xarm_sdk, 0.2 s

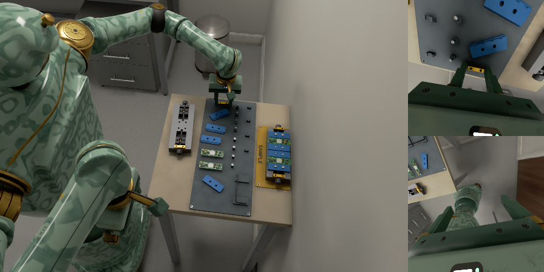R 348 -212 1155, 0 0 -100, 0 -100 0, 110. L 504 352 874, 0 1 -100, -100 -6 0, 41. Base. Camera 525 -419 1804, -6 55 -83, 99 13 1
right.set_servo_cartesian([347.9, -211.9, 1154.9, -180.0, 0.0, 0.0])
right.set_gripper_position(850)
left.set_servo_cartesian([504.5, 351.6, 873.9, -180.0, 0.4, -86.3])
left.set_gripper_position(318)
base.move(0.0, 0.0, 0.0)

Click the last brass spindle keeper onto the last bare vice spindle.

right.set_servo_cartesian([348.0, -212.2, 1154.8, -180.0, 0.0, 0.0])
left.set_servo_cartesian([503.9, 351.4, 874.3, -180.0, 0.5, -86.3])
left.set_gripper_position(187)
base.move(-0.1, 0.0, 0.0)
